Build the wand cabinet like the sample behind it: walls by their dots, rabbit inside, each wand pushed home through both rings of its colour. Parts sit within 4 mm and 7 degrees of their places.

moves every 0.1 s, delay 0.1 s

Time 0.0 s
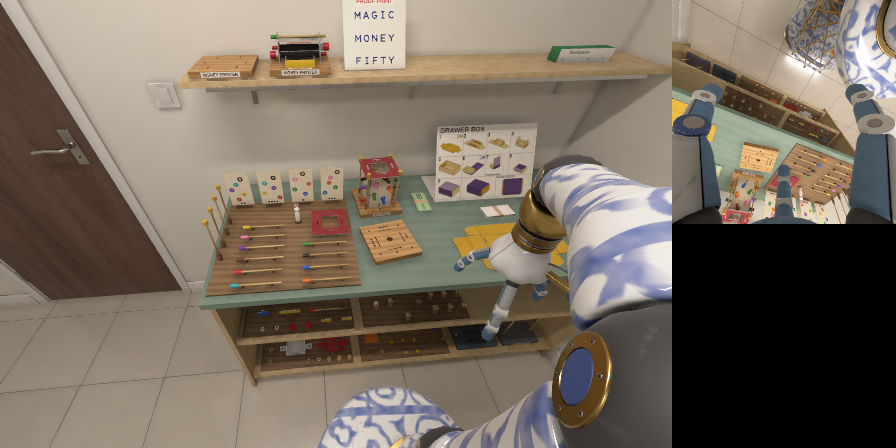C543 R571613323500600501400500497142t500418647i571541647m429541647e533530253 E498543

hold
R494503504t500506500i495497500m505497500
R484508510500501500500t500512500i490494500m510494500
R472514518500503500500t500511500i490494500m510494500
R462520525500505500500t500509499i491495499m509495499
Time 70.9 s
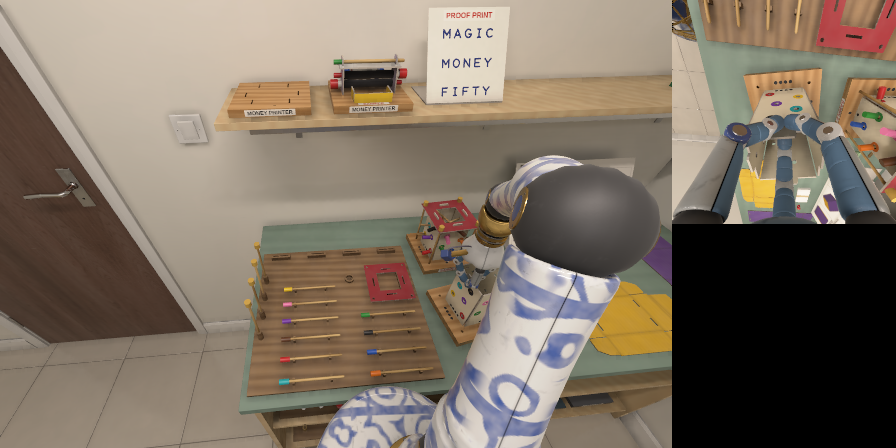C543 R580645355503600501533498594006t500491646i509504646m489507646e549539293 E498543

Rt500497500m498501500
Rt500497500m500500501
Rt500498500i501501500m501498500
Rt500494500i505503500m498500500
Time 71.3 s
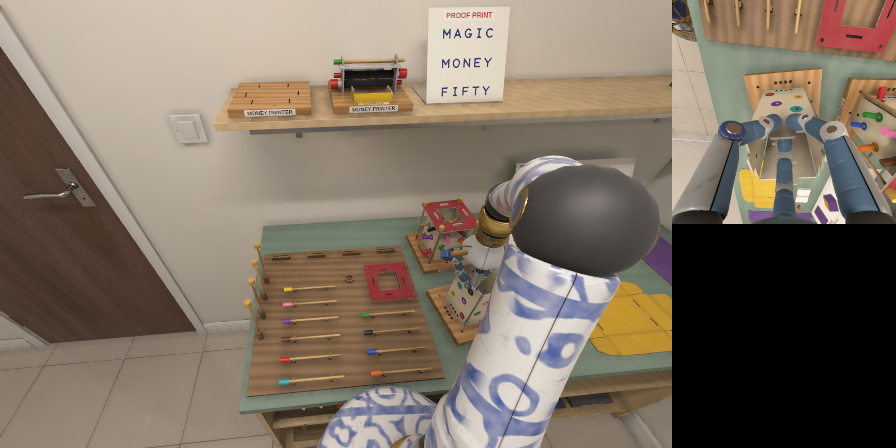C543 R580645355503600501533498594011t500487646i511506646m487508647e549539293 E498543

hold
hold
hold
hold
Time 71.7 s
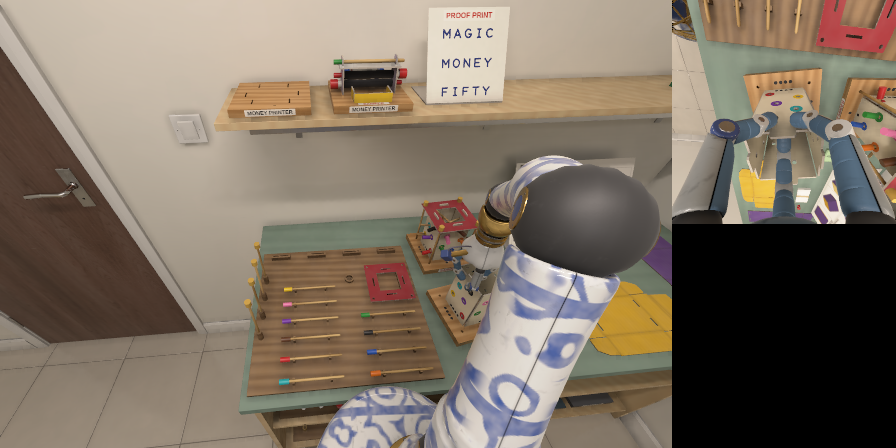C543 R580645355503600501533498594019t500482646i515508646m485509646e549539293 E498543

hold
hold
R500500501500498501500
R501499501500497502500t500502500i498499500m502499500
R501499501501498502500t500504500i496498500m504498500
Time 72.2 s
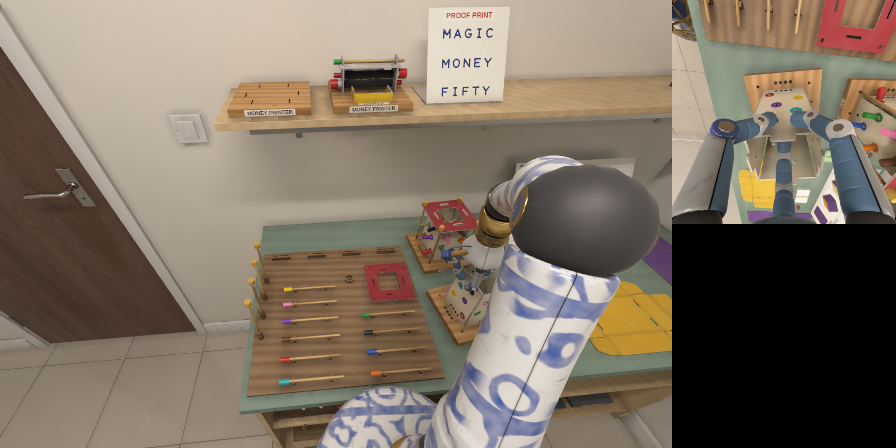C543 R581645355502600501531499595019t500482646i515508646m485509646e550539293 E498543

hold
Rt500504500i496498500m504498500
Rt500504500i496498500m504498500
Rt500504500i496498500m504498500
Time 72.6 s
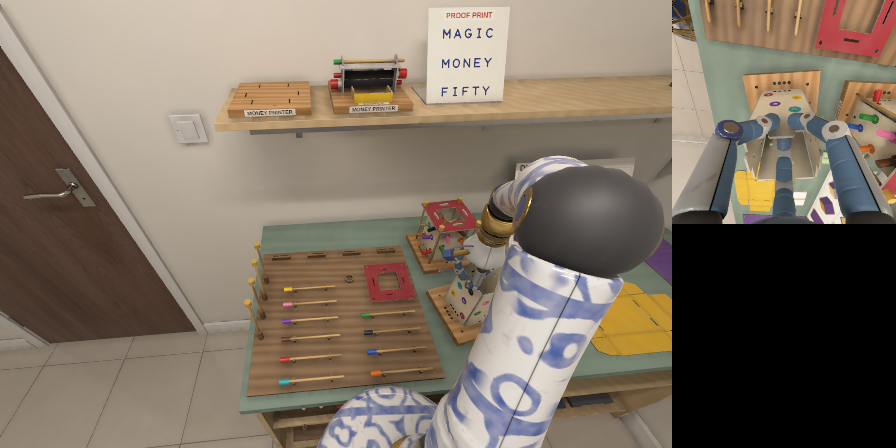C543 R581645355500600502530498595010t500487646i511506646m489506647e550539293 E498543

Rt500504500i496498500m504497500
Rt500504501i495498500m500500499
Rt500499500i495497499m500500499
Rt500501500i498499499m503498499
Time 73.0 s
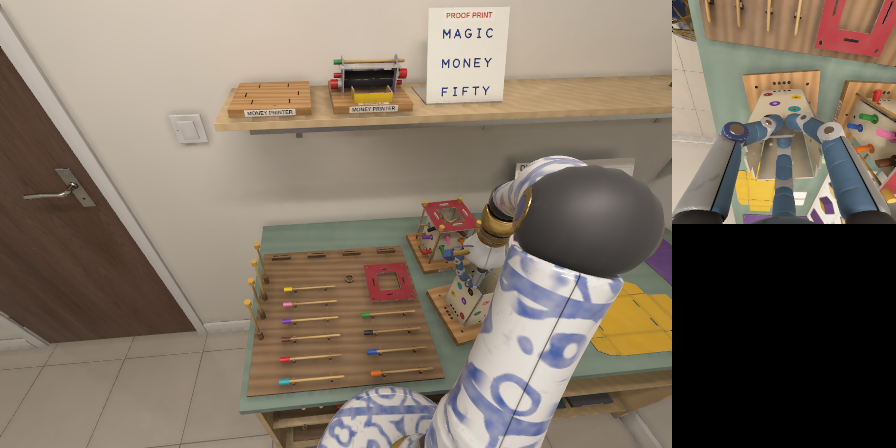C543 R581645355500600502530498595005t500491647i509504647m490506647e550539293 E498543

Rt500504498i495497497m508495497
Rt500508496i491496494m512494494
hold
hold
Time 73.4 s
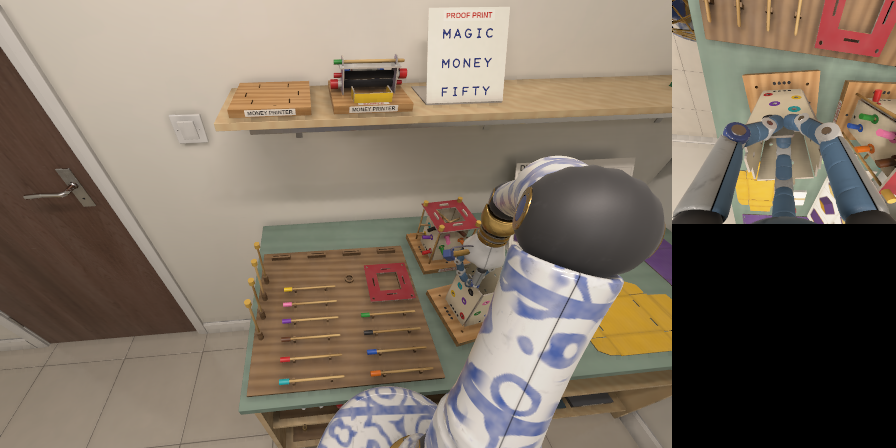C543 R581645355500600502530498595002t500492646i507503646m491505647e550539293 E498543

R500500500t500506497
Rm510494495
hold
hold
R500500500
R499501500
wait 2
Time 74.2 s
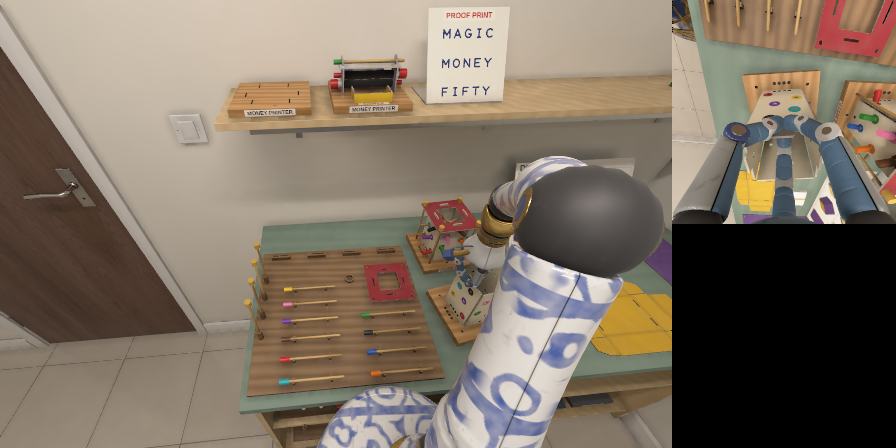C543 R580645356500600502530498595001t500492646i507503646m491505647e550539293 E498543

hold
Rt500503499i496499498m505497497
Rt500499500i499500500m501500500
Ri501500500m499500500
Rt500498500i501501500m499501500
Rt500498500i502502500m498501500
Rt500497500i503502500m498501500
hold
Ri502502500
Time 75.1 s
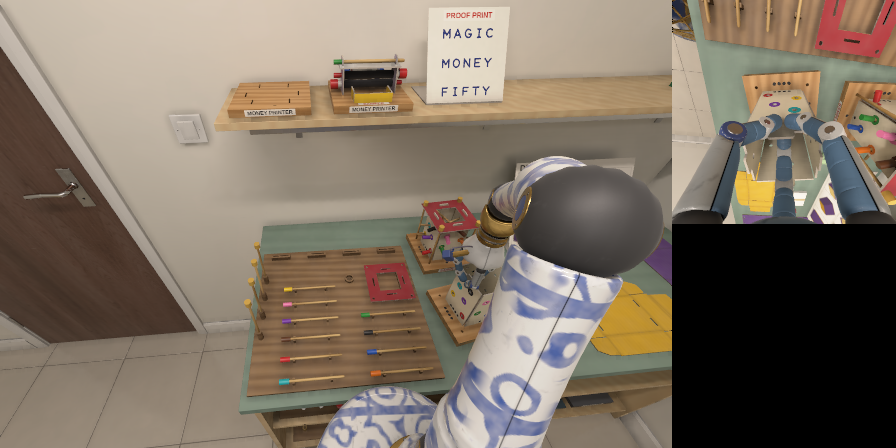C543 R580645355500600502530498595009t500488646i511505646m488507648e550539293 E498543

Rt500499500m500500499
hold
hold
Ri500501500
Rt500495500i504503500m496502500
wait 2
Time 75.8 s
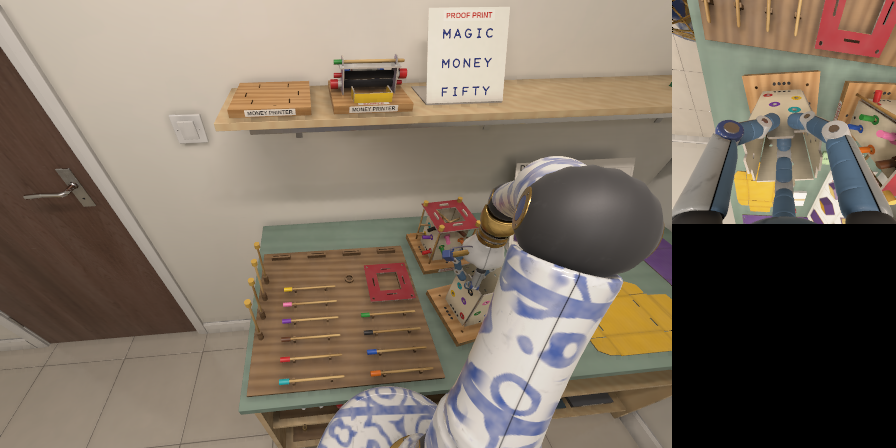C543 R580645355500600502530498595016t500483646i514508646m486508646e550539293 E498543

Rt500499500m499501500
hold
hold
Rt500497500i503502500m497502500
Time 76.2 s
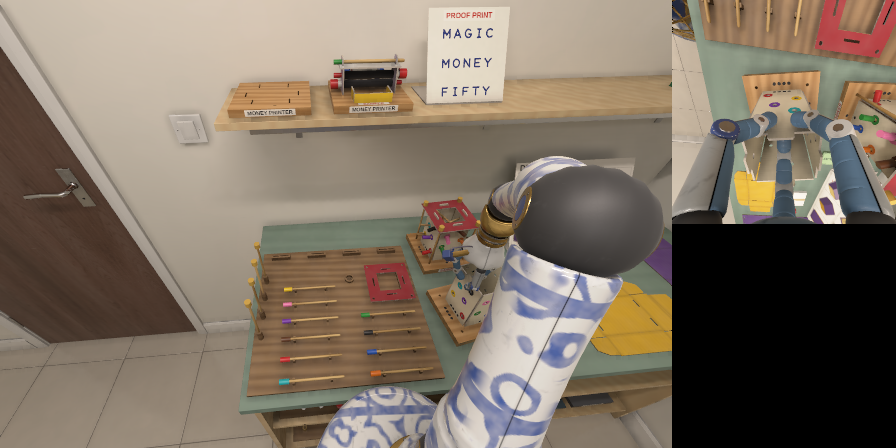C543 R580645355500600502530498595019t500482646i515509646m485509647e550539293 E498543

hold
hold
hold
hold
